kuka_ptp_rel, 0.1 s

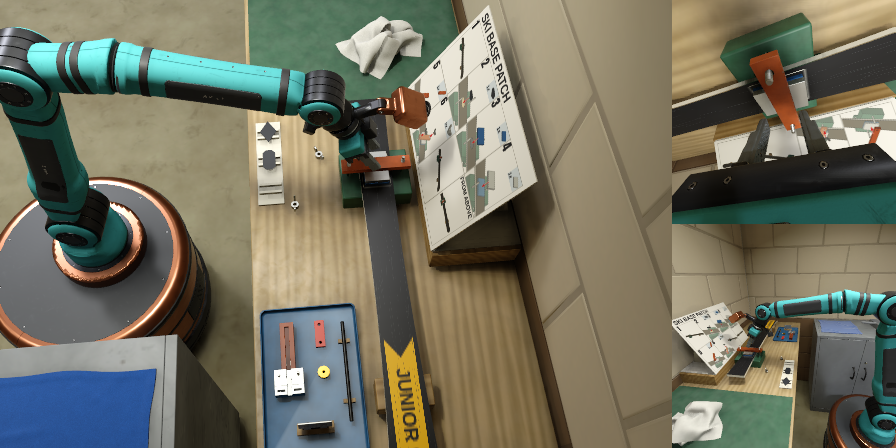R joints 43 7 93 3 52 -5, 631 -521 127, 37 -30 -88, 63 78 0, 42. Base. Camera 98 -1034 1247, 29 35 -89, 77 -64 0

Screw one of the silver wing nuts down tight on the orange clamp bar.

PTP_REL {A1 -0.18, A2 -0.46, A3 -0.08, A4 -2.35, A5 3.91, A6 8.05}
GRIP(35.6)
